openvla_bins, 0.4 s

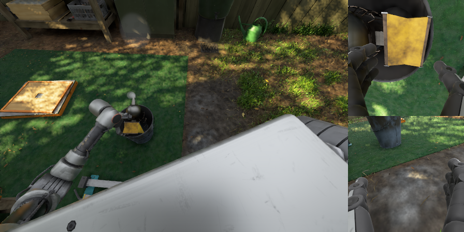R 383 216 811, -86 -28 43, 48 -73 48, 126, tips 0 -75 145, 23 74 147, 0 74 147, -23 74 147. L -314 62 755, 9 41 91, -2 91 -41, 94, tips 0 57 145, 23 -55 146, 0 -55 147, -23 -55 147. Camera 996, 0 -52 -85

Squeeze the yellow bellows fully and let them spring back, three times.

128 128 128 128 128 128 255 128 128 128 128 128 128 128 128 128 128 128 128 101 121 73 121 151 89 186 128 128 128 128 128 128 128 129 128 128 128 128
